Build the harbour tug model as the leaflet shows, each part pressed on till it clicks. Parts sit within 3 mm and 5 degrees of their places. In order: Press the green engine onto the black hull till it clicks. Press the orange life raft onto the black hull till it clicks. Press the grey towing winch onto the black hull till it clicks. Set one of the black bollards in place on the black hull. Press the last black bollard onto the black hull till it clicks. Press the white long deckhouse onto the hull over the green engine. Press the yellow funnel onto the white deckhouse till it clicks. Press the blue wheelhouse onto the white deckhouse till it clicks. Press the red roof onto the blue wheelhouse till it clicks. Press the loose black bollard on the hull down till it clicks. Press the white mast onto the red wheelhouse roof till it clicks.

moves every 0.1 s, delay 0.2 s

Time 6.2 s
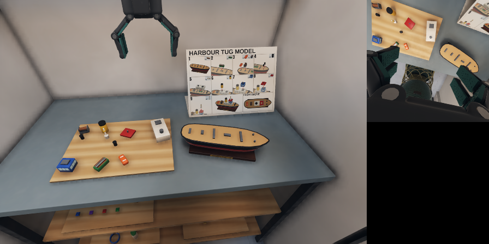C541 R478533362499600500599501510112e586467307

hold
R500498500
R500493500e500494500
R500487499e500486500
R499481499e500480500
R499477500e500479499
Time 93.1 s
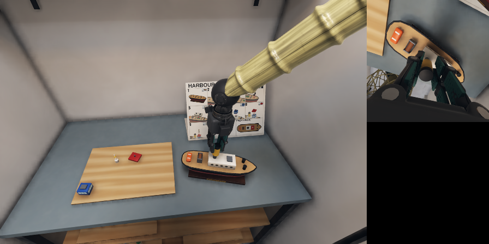C541 R532621363499600500598501518026e598475313

R500504500
R499507500
R499507501
R499505501
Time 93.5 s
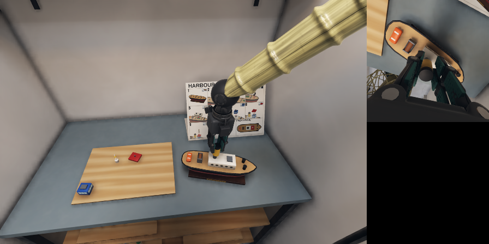C541 R532622363500600500598500518026e598476314

R500505500
R500506499
R500507500
R500508500
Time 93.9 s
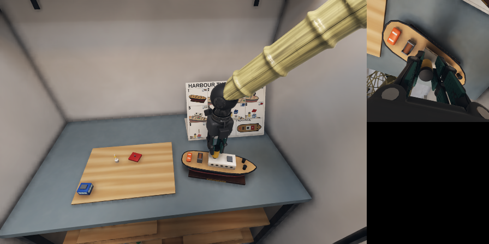C541 R532624363500600500598500518026e596476316

R500508500
R500508499
R500509500
R501512500
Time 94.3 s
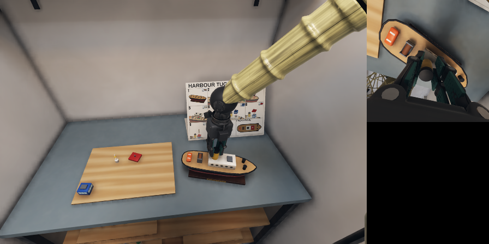C541 R532627363500600500598500518026e594477318

hold
hold
R501512500
hold
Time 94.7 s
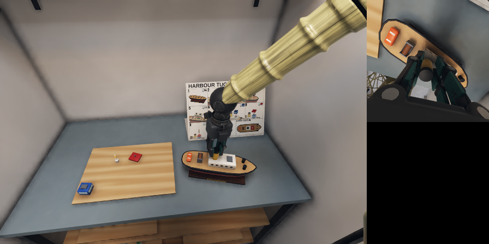C541 R532628364500600499598500518027e594478319

R501511500
R500505500e500502502
R500500500e503501498
R500499500e501499498
R500498500e498498499
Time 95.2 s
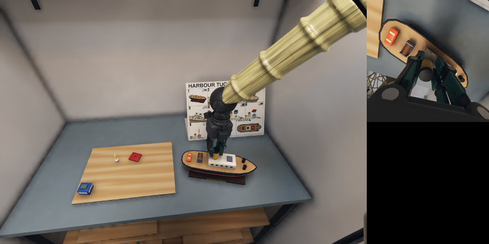C541 R532627363500600499598500518026e595478318

Re499498500
hold
R500499500500500500525
hold
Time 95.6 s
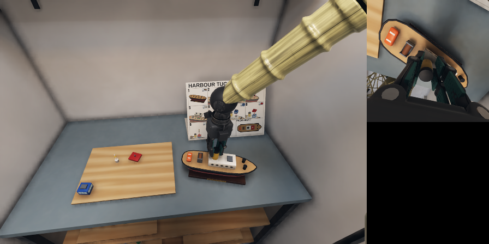C541 R532627363500600500598500518026e595478318

R500500500
hold
R499499500
R499490500
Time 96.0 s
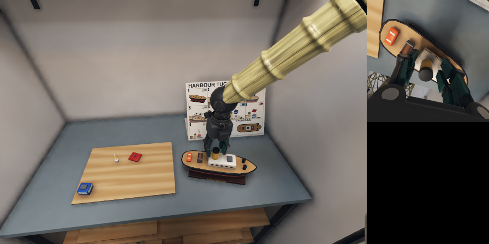C541 R532627363500600499598500518052e595478318

R498479499
R491469497500497500500
R480466496500494500500
R465478493500489500500e489495499
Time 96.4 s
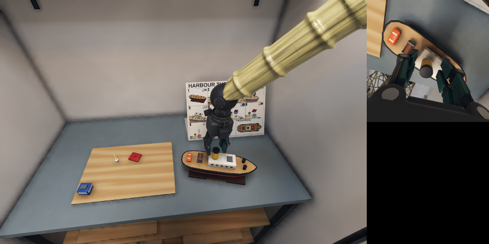C541 R532623363500600500598500518052e597476315

R452492491500486500500e476500512
R447502490500484500500e467503520
R447505489500484500500e464504521
R448507488500484500500e462506522
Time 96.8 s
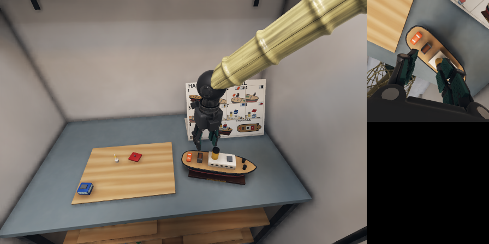C541 R518613361500600500595500532052e592473314

R447508489500484500500e462508521
R447509490499484501500e461509521
R447510489499484501500e461511520
R448510489500484501500e460512519
